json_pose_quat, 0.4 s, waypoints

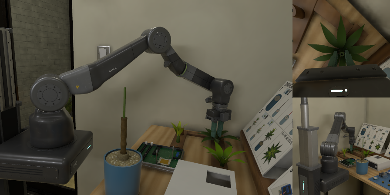R 715 259 50, 0 0 -100, 88 48 0, 24. Base. Camera 437 -665 407, -6 98 -21, 100 7 5
{"arm": {"position": [0.715, 0.259, 0.050], "rotation": [0.001, -0.511, -0.860, 0.002], "gripper": 0.024}, "base": [0.000, 0.000, 0.000]}

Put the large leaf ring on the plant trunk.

{"arm": {"gripper": 0.000}}
